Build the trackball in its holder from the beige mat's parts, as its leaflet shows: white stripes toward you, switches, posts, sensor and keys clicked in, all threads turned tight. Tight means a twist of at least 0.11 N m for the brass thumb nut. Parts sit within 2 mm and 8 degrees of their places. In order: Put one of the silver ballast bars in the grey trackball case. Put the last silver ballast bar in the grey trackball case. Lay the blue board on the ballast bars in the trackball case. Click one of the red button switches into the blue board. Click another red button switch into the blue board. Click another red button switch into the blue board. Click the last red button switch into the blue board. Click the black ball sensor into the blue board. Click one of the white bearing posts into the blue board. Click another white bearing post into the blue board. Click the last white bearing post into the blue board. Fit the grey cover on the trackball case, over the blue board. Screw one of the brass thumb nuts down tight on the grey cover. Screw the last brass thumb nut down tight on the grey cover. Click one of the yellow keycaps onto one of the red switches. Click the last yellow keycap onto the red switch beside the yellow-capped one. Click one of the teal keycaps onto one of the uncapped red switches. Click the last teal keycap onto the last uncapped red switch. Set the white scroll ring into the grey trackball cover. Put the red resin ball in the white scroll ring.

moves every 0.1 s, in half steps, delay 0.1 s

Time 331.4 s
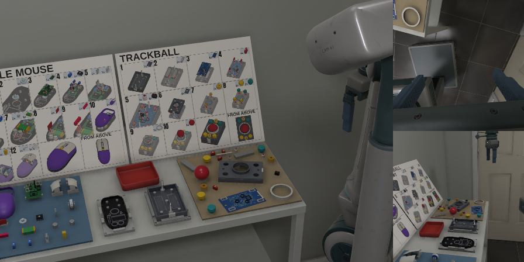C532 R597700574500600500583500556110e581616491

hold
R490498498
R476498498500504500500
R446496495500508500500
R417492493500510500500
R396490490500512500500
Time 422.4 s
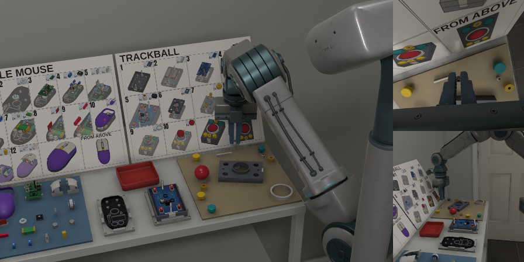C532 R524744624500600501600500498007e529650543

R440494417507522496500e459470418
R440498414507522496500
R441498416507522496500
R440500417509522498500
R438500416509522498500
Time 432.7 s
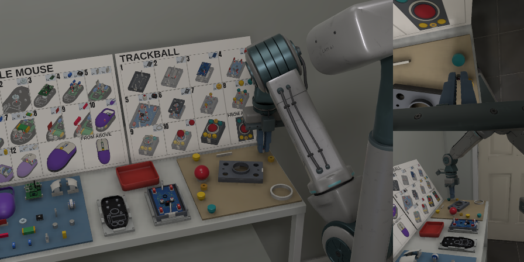C532 R543747618500600500599500516007e537644542

R420480440508502500500
R408498436508502500500
R406500434507502502500e467482435
R409500434507502502500
R409500434508502500500
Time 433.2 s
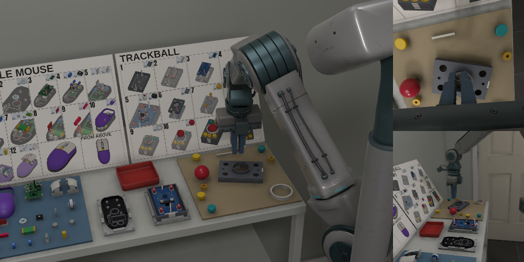C532 R523741604499600507599500514007e531636526

R408500433508500500500
R408500433507500502500
R409498434507502502500
R409500434508502503500
R409500434508502503500
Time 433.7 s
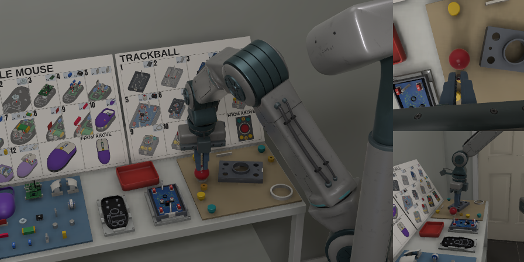C532 R499741587499599514599499513007e525634510

R416502439507502502500e467510444
R433512451506500500500e465516456
R450526464506500500500e470518473
R474530481
R490524493
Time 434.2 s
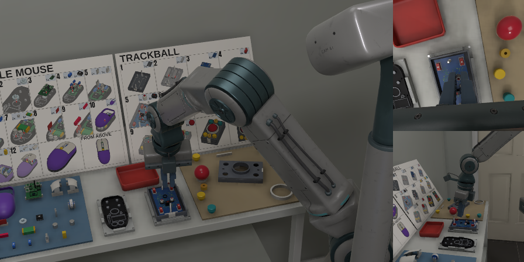C532 R479743573498598520599500512007e517637498

R500512500
hold
hold
R500500500
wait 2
R499504499
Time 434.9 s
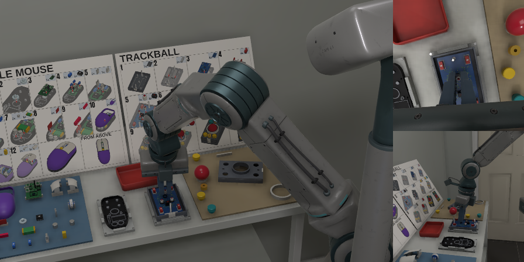C532 R478747573498598521599500512007e515638498

R499510499
R499512499
R500510500
R500506500
R500504500
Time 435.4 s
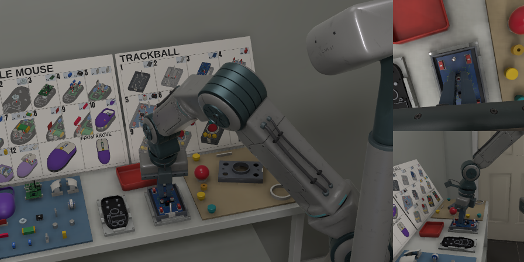C532 R478749572498598521599500512007e514639499

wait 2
R500502497
R499502496497500500500
R500502494490500498500
R502502496482500498500
R500502497476500498500
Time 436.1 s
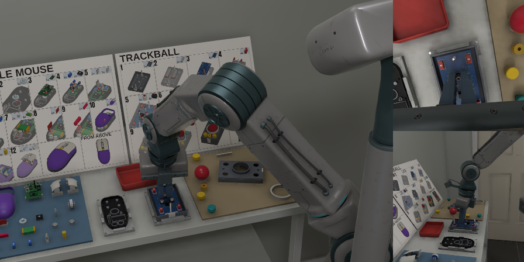C532 R478749572498598519599500512007e514639500

R500500497476500498500
R500502500480500496500
R500502500486500499500
R501502501492500500500
hold
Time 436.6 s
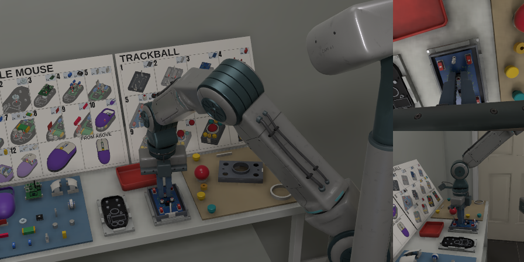C532 R478749572500600501599500512007e514641508

hold
R500506500
R500510500
R500512500
R500514500
R500516500
hold
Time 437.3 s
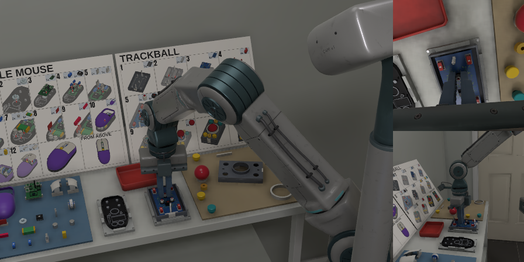C532 R478749572500600500599500512007e514642509

hold
hold
R500506500
R500502500500500500510
R500500500500500500506
hold
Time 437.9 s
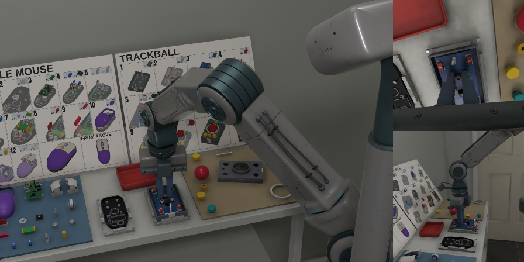C532 R478750572500600500599500512015e514642509

hold
R501498501
R500486500
R504472502
R522458512
R544452524
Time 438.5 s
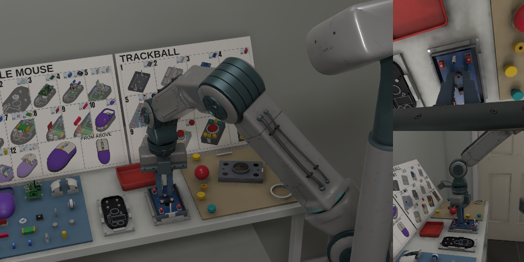C532 R478747572500600500599500512013e515640508

R569466539
R584486550500500500540e529486522
R594500555500500500540
R594502555500500500527
R597500555
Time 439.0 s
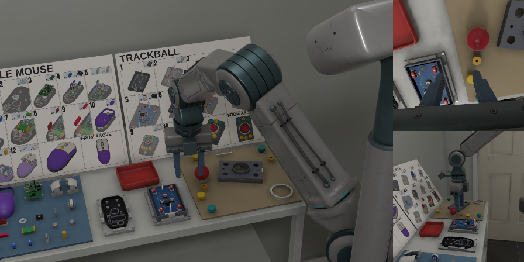C532 R496740582500600500599500512053e523635512

R594500555
R591498552
R586500549
R571508541
R553516530
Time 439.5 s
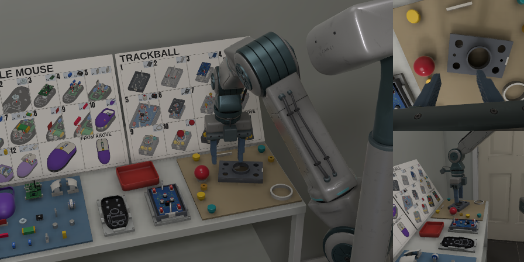C532 R520740595500600500599500512057e532634522

R528518515
R511518506
R501512501
R500506500
hold
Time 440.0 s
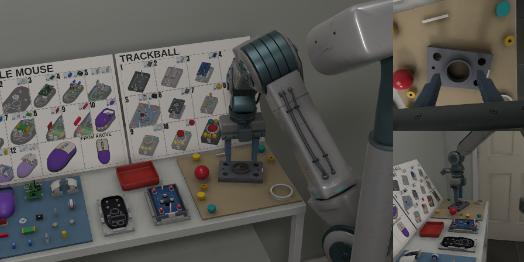C532 R527744600500600500599500512057e533636527

hold
hold
hold
R500512500e489508502
R500524500
R500530500
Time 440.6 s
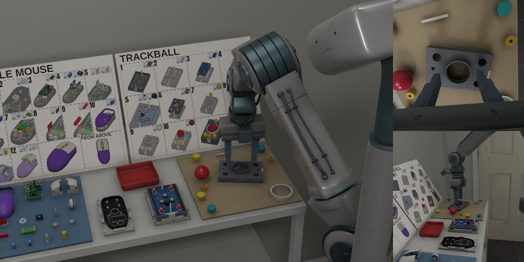C532 R527746599500600500599500512057e532637527

R501524501
R500514500
hold
hold
hold
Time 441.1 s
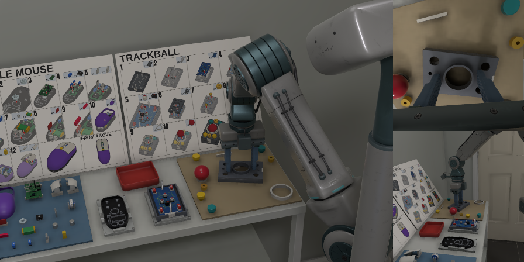C532 R527750599500600500599500512057e530639529

R500500500500500500460
R500500500500500500460
R500500500500500500460
R500500500500500500490
R500500500500500500490
R500500500500500500490
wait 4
R500484500
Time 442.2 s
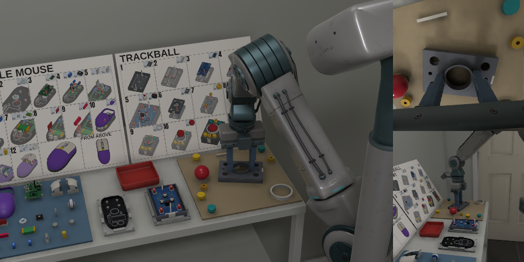C532 R527750599500600500599500512046e530639529

R500464500
R500432500
R501408501
R500390500500502500500
R493390495500506500500
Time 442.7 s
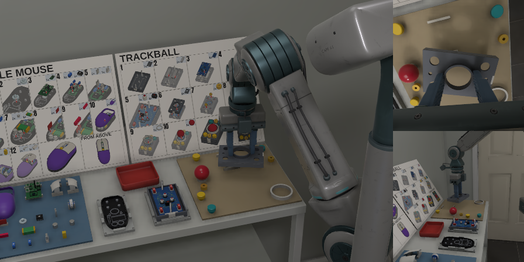C532 R527735600500600500599500512046e534634524

R471414480500522500500
R446446465499538499500
R427474453499550499500e473496457
R423488449500556500500e466502458
R421496447500558500500
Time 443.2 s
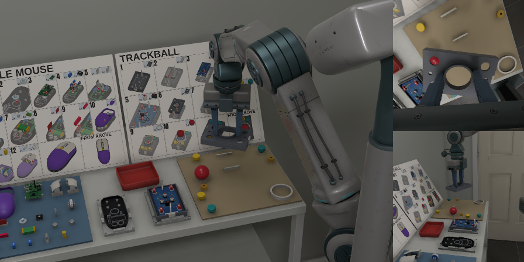C532 R515718592500600500598500482046e535629513

R423498449500558500500
R423496449500558500500
R421496447500558500500
R420496449500558500500
R421498450500558500500
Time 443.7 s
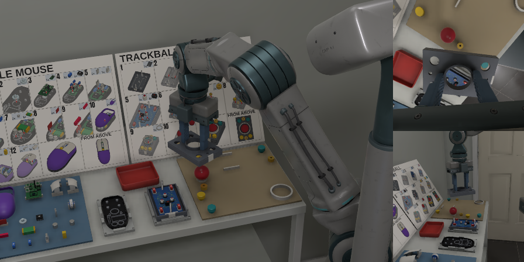C532 R495717579501600500577500436046e527630502

R430504453499554501500
R438512459500546500500
R459530473500532500500
R477550484500518500500e468522489
R492562494e470522497
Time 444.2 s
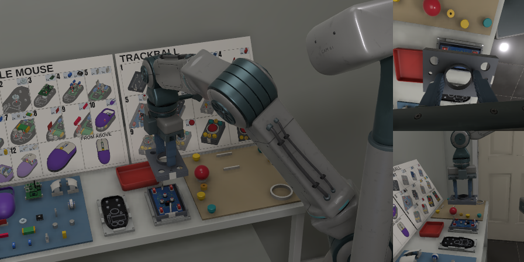C532 R479722569501600500546500411046e518635495

R496566498
R500564500
R503560500
R501546501
R500532500
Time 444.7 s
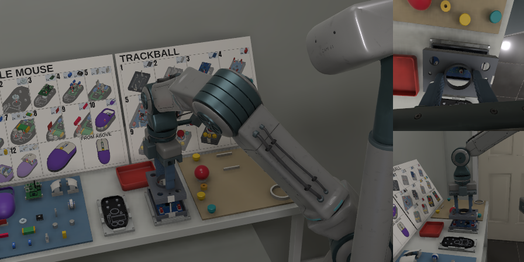C532 R479738569501600500545500411046e512640496

R500514500
hold
hold
hold
R500504500
R500510500
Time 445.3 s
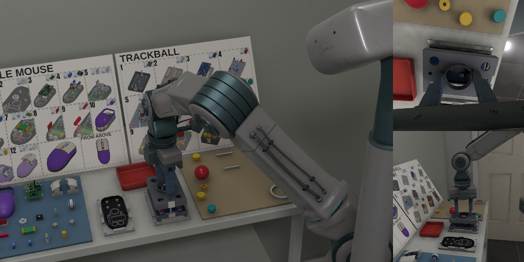C532 R479741569500600500545500411046e510642497

R500512500
R501508499
R503504500
hold
hold
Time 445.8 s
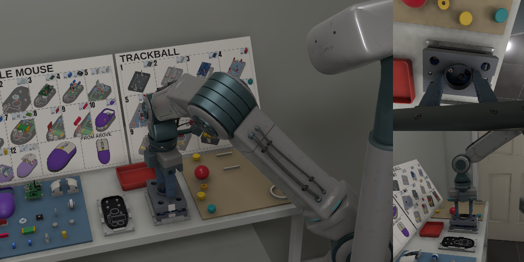C532 R479743569500600500545500411046e510642497

hold
R500506500
R500514500
R500516500
R500510500
R500504500
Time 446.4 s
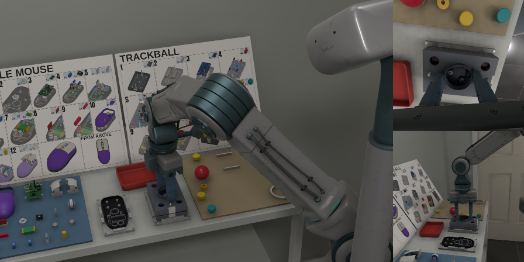C532 R479745569501600500545500411046e509643498

hold
hold
hold
R500500500500500500510
R500500500500500500509
hold
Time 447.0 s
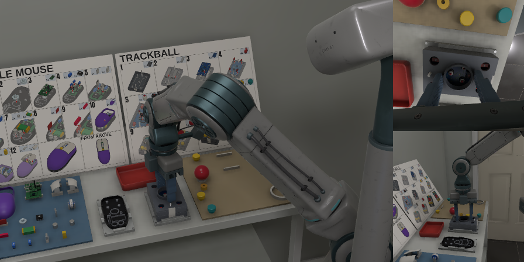C532 R479746569500600501545501411056e509643498

hold
R500498500
R500486500
R501474501500498500500
R512466508500482500500
R526466517500462500500
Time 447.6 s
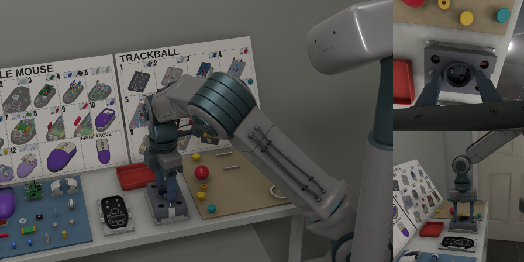C532 R479743569500600500545500411055e510642498

R536476524499442501500
R541490527499430499472
R544500530500426500500e527486532
R544500530500426500500
R546500529500424500500
